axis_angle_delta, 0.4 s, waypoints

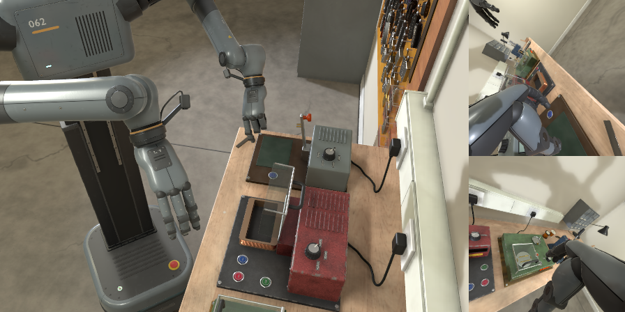R 616 56 355, 1 0 -100, 100 -1 1, 96, tips 17 -13 122, 29 106 123, 6 107 125, -18 107 121. L 272 429 115, 15 23 -96, -80 60 2, 39, tips 17 -8 123, 27 -84 125, 6 -44 74, -13 -40 66. Camera 1128 -78 1008, -63 31 -71, 46 89 -1

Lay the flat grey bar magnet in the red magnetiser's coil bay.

right position: 0.0 0.0 0.0
left position: -7.9 -0.9 -6.3; rotation: -0.02 -0.24 -0.97 23.1; gripper: 3.9; thumb: 0.1 0.0 0.0; index: 0.0 0.0 0.0; middle: 0.0 0.0 0.0; ring: 0.0 0.0 0.0
